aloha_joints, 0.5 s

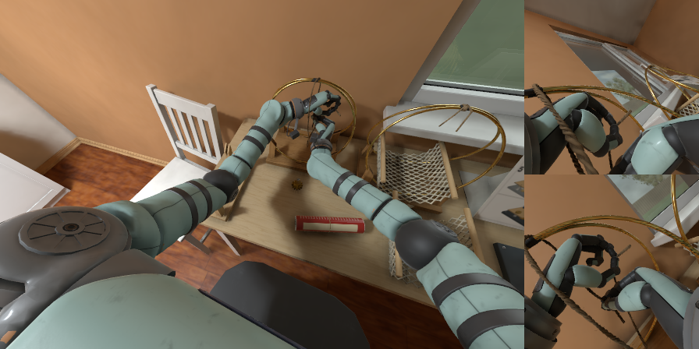R joints 64 6 -65 52 113 55 5, 676 96 930, 66 75 2, 75 -66 6, 0, tips 12 37 105, 18 41 105, 4 39 106. L joints 51 8 3 58 113 -55 -67, 683 36 974, 48 -72 -51, -30 41 -86, 0, tips 15 -33 91, 16 -43 92, 5 -38 53. Torso joints 240. Base. Head 24 49. Camera 131 32 1353, 50 27 -83, 40 -91 -5
[0.899, 0.146, 0.047, 1.009, 1.973, -0.957, -1.169, 0.00, 0.015, -0.033, 0.091, 0.016, -0.043, 0.092, 0.005, -0.038, 0.053, 1.115, 0.099, -1.138, 0.901, 1.974, 0.957, 0.081, 0.00, 0.012, 0.037, 0.105, 0.018, 0.041, 0.105, 0.004, 0.039, 0.106, 0.240, 0.000, 0.000, 0.000, 0.416, 0.851]

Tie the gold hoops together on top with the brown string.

[0.898, 0.147, 0.047, 1.009, 1.974, -0.958, -1.169, 0.00, 0.016, -0.040, 0.087, 0.018, -0.036, 0.088, 0.005, -0.038, 0.053, 1.039, 0.211, -1.130, 1.121, 1.991, 1.006, -0.036, 0.00, 0.014, 0.048, 0.102, 0.017, 0.033, 0.102, 0.004, 0.035, 0.104, 0.240, 0.000, 0.000, 0.000, 0.416, 0.851]
